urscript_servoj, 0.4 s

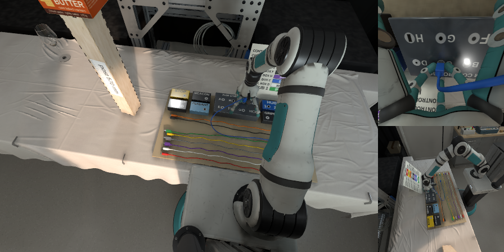R joints 0 47 94 -6 39 -31, 628 -12 80, -1 -7 -100, 81 58 -5, 112, tips 0 -118 127, 111 -36 130, 9 11 145, -35 49 147, -15 -5 146. Torso joints 662. Base. Camera 6 198 870, 46 8 -88, 17 -99 0
servoj([-0.0084, 0.8171, 1.6468, -0.1102, 0.6865, -0.5325])
rq_move(74)
set_thumb([0.000, -0.118, 0.127])
set_index([0.111, -0.036, 0.130])
set_middle([0.009, 0.011, 0.145])
set_ring([-0.035, 0.049, 0.147])
set_little([-0.015, -0.005, 0.146])
set_torso([0.662])
set_base([0.000, 0.000, 0.0000])

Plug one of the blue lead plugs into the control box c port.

servoj([-0.0090, 0.8417, 1.6388, -0.1126, 0.6705, -0.5292])
rq_move(78)
set_index([0.112, -0.037, 0.129])
set_middle([0.006, 0.009, 0.143])
set_ring([-0.035, 0.048, 0.147])
set_little([-0.011, -0.002, 0.144])
set_base([0.000, 0.000, 0.0002])
